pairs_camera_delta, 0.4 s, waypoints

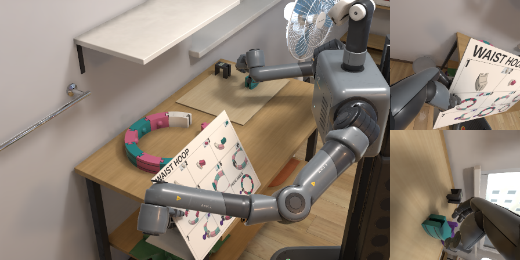R 247 -261 2340, 47 26 84, -77 -35 54, 50, tips 17 14 124, 27 80 125, 6 80 125, -16 80 121. L -50 242 1513, 68 9 73, 73 -18 -66, 0, tips 17 -39 124, 24 -52 125, 6 -53 124, -13 -54 121. Camera 1205, -2 -82 -57

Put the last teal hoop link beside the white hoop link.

R: position x=+3 y=+33 z=+25 rotation rx=+0.0 ry=-0.1 rz=+0.0 thumb thumb_x=+0 thumb_y=+0 thumb_z=+0 index index_x=+0 index_y=+1 index_z=+0 middle middle_x=+0 middle_y=+0 middle_z=+0 ring ring_x=+0 ring_y=+0 ring_z=+0 | L: position x=+0 y=+0 z=+0 rotation rx=-0.1 ry=+0.0 rz=-0.1 thumb thumb_x=+7 thumb_y=-32 thumb_z=-16 index index_x=-2 index_y=+20 index_z=-9 middle middle_x=+0 middle_y=+8 middle_z=-4 ring ring_x=-1 ring_y=+3 ring_z=-1
